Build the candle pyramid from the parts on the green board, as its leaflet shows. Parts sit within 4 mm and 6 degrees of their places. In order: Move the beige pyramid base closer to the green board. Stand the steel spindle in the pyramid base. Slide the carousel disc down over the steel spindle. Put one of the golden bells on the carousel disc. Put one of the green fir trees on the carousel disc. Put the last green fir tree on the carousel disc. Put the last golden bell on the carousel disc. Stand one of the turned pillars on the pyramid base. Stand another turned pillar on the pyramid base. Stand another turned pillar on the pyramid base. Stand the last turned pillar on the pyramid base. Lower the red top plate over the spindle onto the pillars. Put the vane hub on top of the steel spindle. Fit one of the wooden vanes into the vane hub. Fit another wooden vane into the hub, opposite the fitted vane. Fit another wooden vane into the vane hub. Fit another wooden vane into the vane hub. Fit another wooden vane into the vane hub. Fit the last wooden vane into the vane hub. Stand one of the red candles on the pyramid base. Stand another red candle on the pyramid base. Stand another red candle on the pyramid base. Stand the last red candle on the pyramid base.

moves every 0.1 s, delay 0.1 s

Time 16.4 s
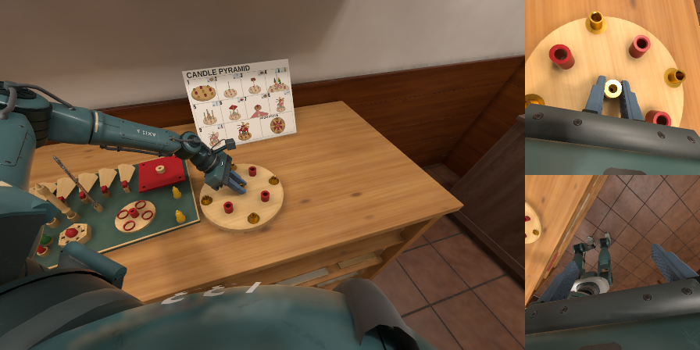C546 R598509287500600499592500462110e603478216 L484628363564577500498501400022e403541323 E523546

hold
hold
L495496499498500500500
L488487499497500500500e490498493
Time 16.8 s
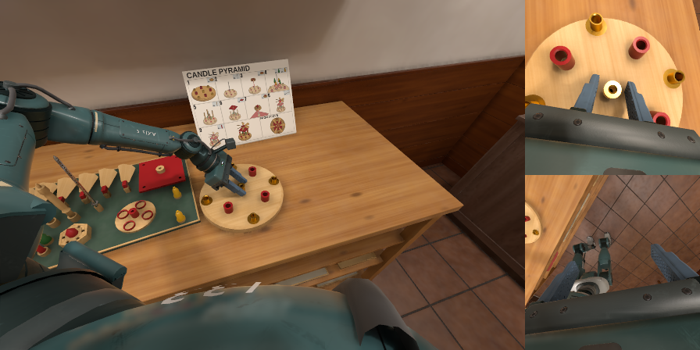C546 R598509287500600499592500462110e603479216 L484628364564577500498501400040e403541323 E523546

L477480499498499502500e480494485
L465478497499498505500e472492477
L453477496499498507500e468493471
L444477494499498510488
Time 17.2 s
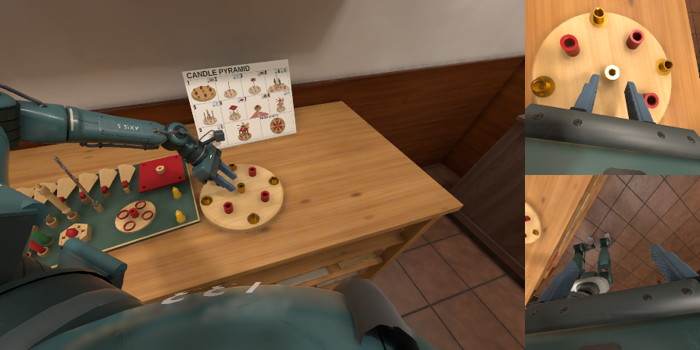C546 R598509287500600499592500462110e603479216 L474620363561579499500498400040e395539317 E523546

L440477493499497512500
L439478492499497512500
L439478492499497512500
L438478492498497512500
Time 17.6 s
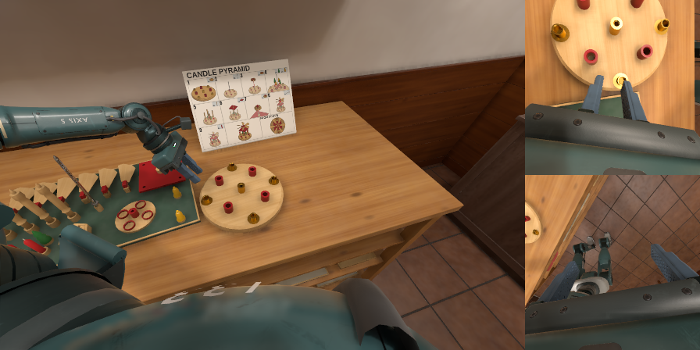C546 R598509287500600499592500462110e603479216 L448610360548588500505498400028e382538301 E523546

L438477493498497512500
L439477493498497512500
L439477493498497513500
L438477493497497513500
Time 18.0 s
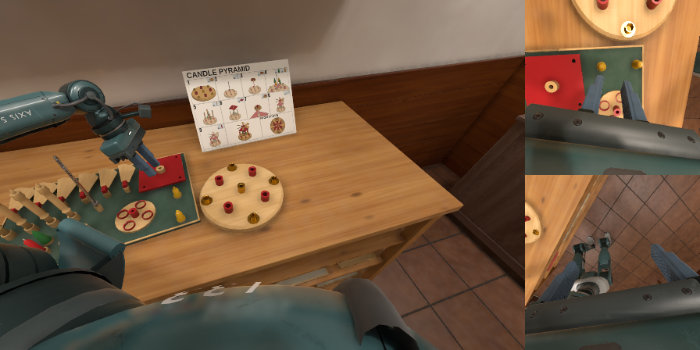C546 R598509287500600499592500462110e603479216 L421600356532595500511497401028e375541287 E523546

L438477493497498512500
L438477492497498512500e498506491
L440477492498497512500
L443478493498497511500
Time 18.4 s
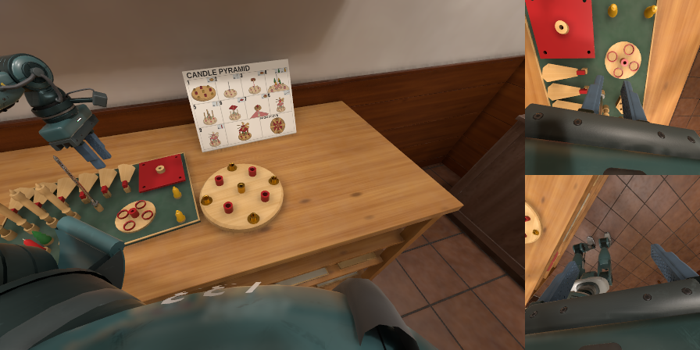C546 R598509287500600499592500462110e603479216 L394590353514599498516495401028e373544280 E523546

L453482494498498509500
L468488497498499507500
L482493498
hold
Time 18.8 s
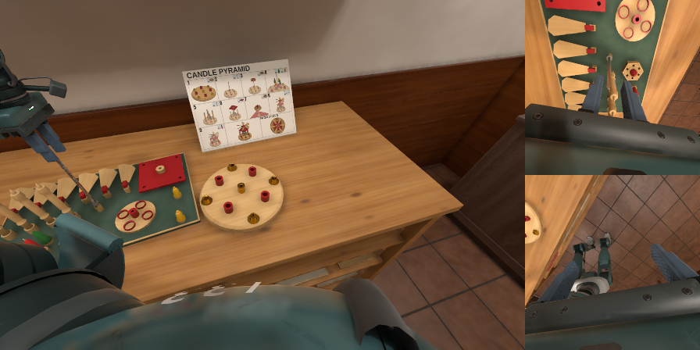C546 R598509287500600499592500462110e603479216 L374582350501600495521495402028e373544279 E523546

L499499500500500501500
hold
L500500501
hold
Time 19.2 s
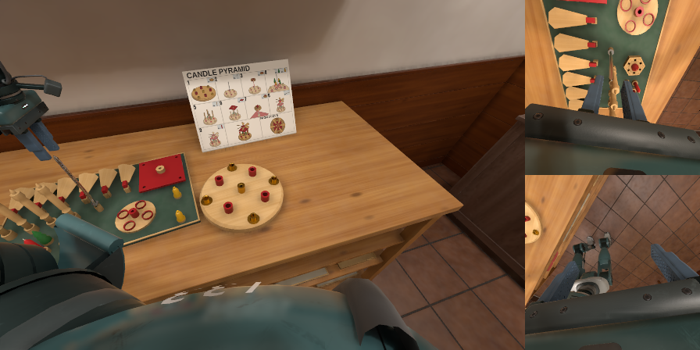C546 R598509287500600499592500462110e603479216 L372581350500600495521495402028e373543279 E523546

L500503500
L501512500501500500500
L501522500502500500500
L500524500
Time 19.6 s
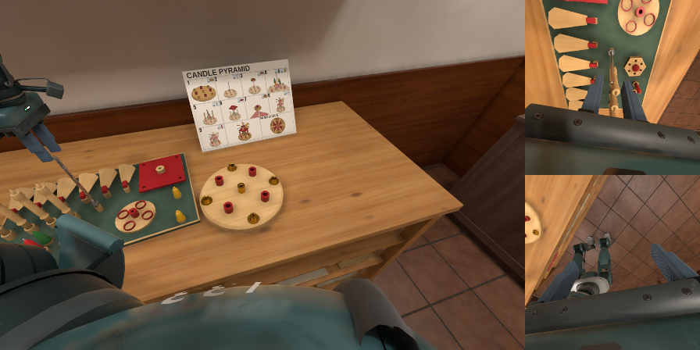C546 R598509287500600499592500462110e603479216 L372584350500600496521496402028e372544278 E523546

L500521500e500506497
L500513500e500505498
hold
hold
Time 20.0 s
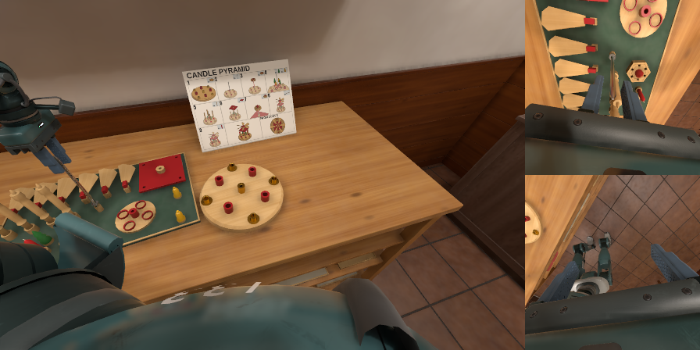C546 R598509287500600499592500462110e603479216 L372592350500600497521497402028e372545276 E523546

L500499500500500500472
hold
hold
hold
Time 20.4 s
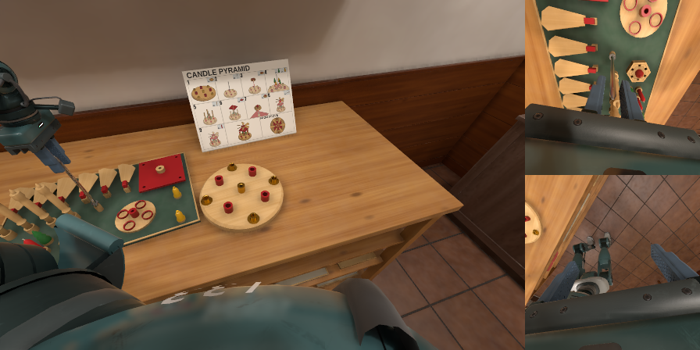C546 R598509287500600499592500462110e603478216 L372592350500600497521497402018e372545276 E523546

hold
hold
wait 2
L500486501
L503472501
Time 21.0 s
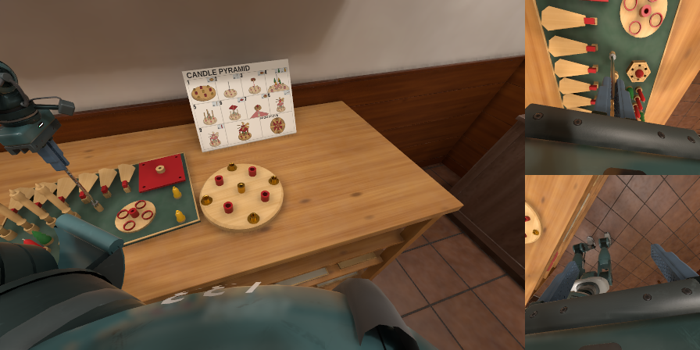C546 R598509287500600499592500462110e603478216 L372592350500600497521497402007e372545276 E523546

L516472503
L532477505501500500500
L547482506
L557485507
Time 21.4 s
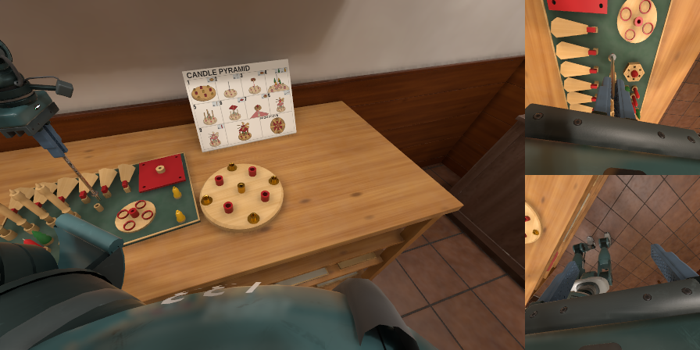C546 R598509287500600499592500462110e603478216 L379581351500600497521498402007e373543279 E523546

L561486507
L564487508
L563489508501500499500
L563491508
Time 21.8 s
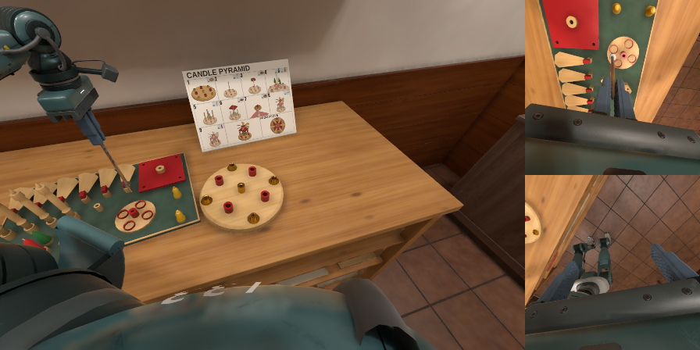C546 R598509287500600499592500462110e603478216 L406575354499600498521498402007e376539289 E523546

L563494508
L563497508e523483534
L564501508e527482535
L563503508501500500500e532482535
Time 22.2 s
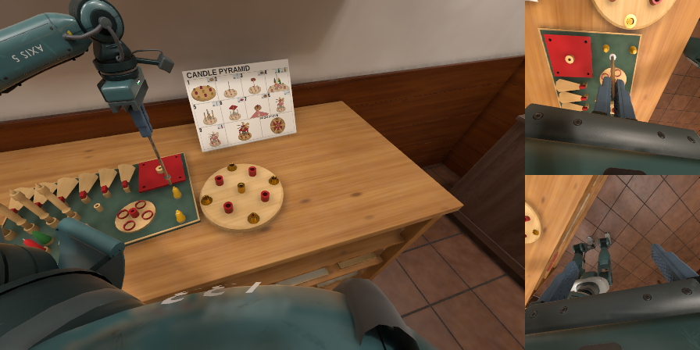C546 R598509287500600499592500462110e603478216 L434572358500600498521498402007e385532304 E523546

L563506508
L562507508
L560508508
L553507508501500500500
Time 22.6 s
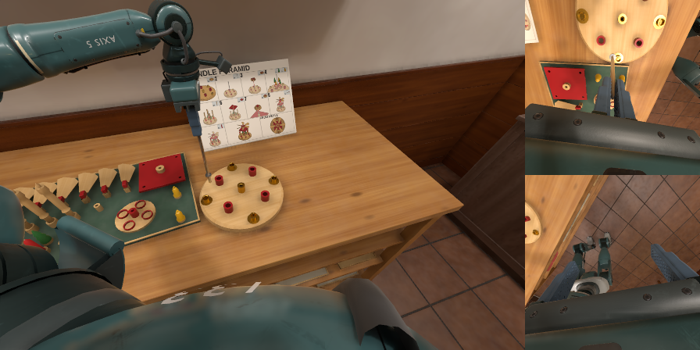C546 R598508287500600499592500462110e603478216 L463574361500600499521499402007e401526320 E523546

L542505506
L527503504
L512501502501500499500
hold
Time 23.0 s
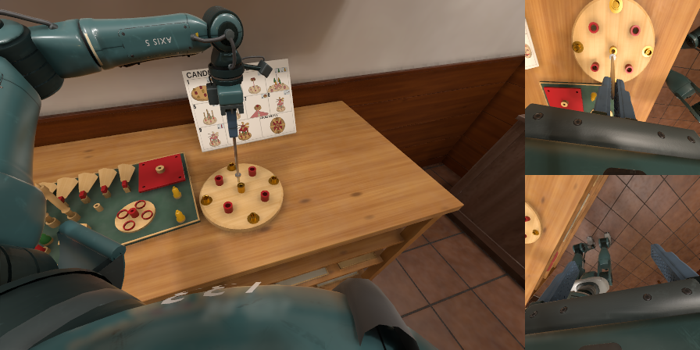C546 R598508287500600499592500462110e603478216 L481577364499600499521499402007e415524328 E523546

L499500500
L500500500
hold
L499502499
L499504499
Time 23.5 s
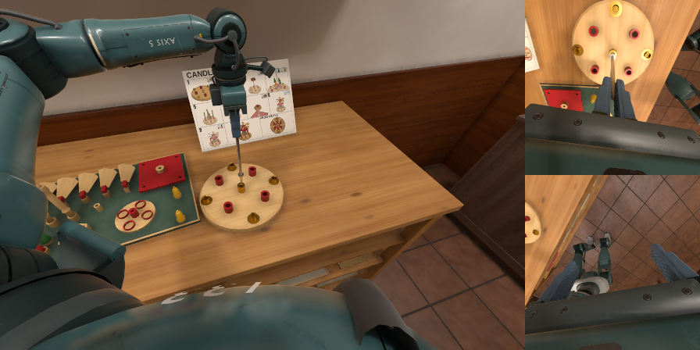C546 R598508287500600499592500462110e603478216 L482577364500600500521500402007e415524328 E523546

L498505499
L499505498
L499505499
L499505500
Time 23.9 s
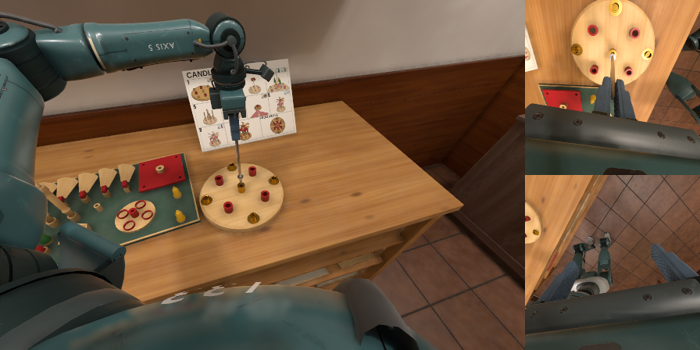C546 R598508287500600499592500462110e603478216 L482579363500600500521500402007e415525328 E523546

L500505500
L500505500
L500505500
L500505500
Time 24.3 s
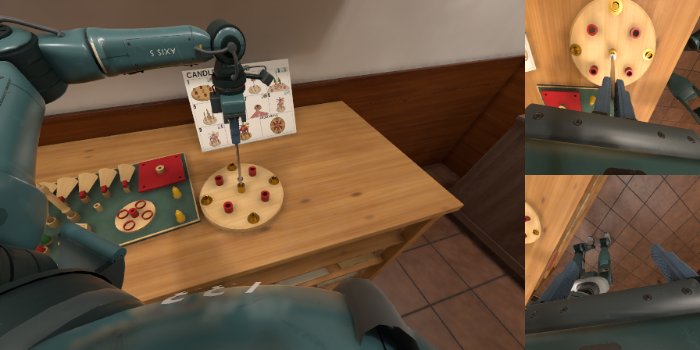C546 R598508287500600499592500462110e603478216 L482581363500600500521500402007e415526328 E523546

L500505500501500500500
L500505500
L500506500
L500506500
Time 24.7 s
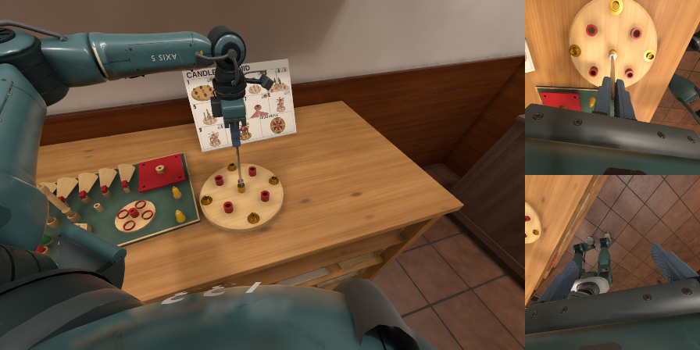C546 R598508287500600499592500462110e603478216 L482584363500600501520501402007e414527329 E523546

L500505500
L500504500
L500503500
hold
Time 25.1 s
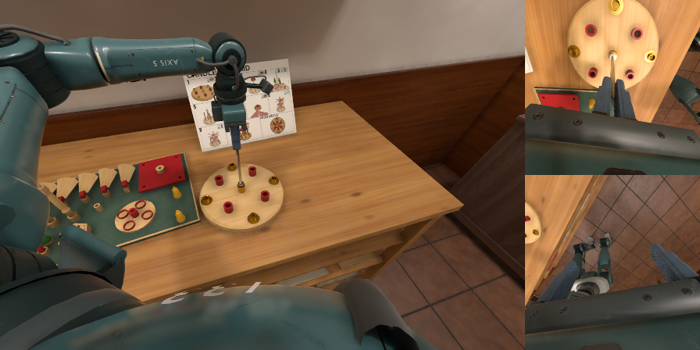C546 R598508287500600499592500462110e603478216 L482586363500600501521501402007e414528329 E523546

hold
L500501500500500500517
hold
hold
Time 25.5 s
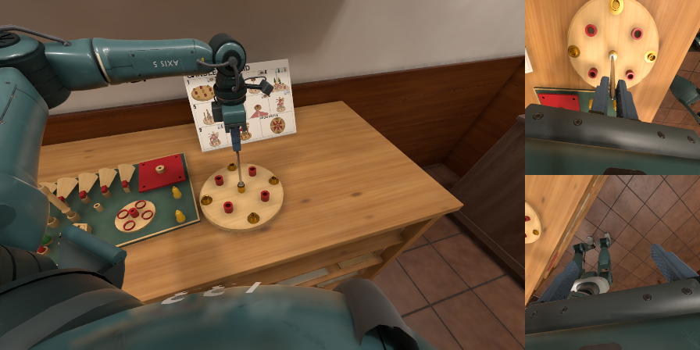C546 R598508287500600499592500462110e603478216 L482586363500600501521501402017e414528329 E523546

hold
L500498500
L500493501
L500486501e501490499
